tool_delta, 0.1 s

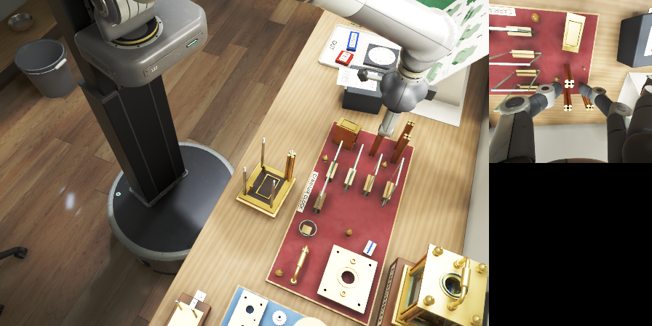R 348 735 617, 4 100 8, 41 -9 91, 26, tips 0 -26 175, 30 122 159, 0 24 178, -30 125 157. Base. Camera 885, -1 83 56, 100 1 0

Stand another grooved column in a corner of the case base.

R501499513500500500501t500499500i500504496m500500500r500501500 B500500500
